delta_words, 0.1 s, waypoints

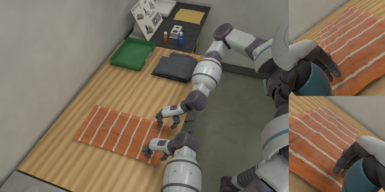R 125 1086 874, -8 100 2, -96 -9 25, 45, tips 21 25 153, 30 90 155, 6 91 154. L 60 1084 675, -7 100 4, 92 8 -38, 46, tips 21 -25 153, 30 -91 154, 6 -91 155. Base. Camera 1136, 0 70 71, 100 0 0

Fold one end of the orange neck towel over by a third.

R left 1 down 17 near 1 tipaway 0 close 1t500500500i500500500m500500500 L down 17 away 1 tipaway 0 close 1t500500500i500500500m500500500 B500499500
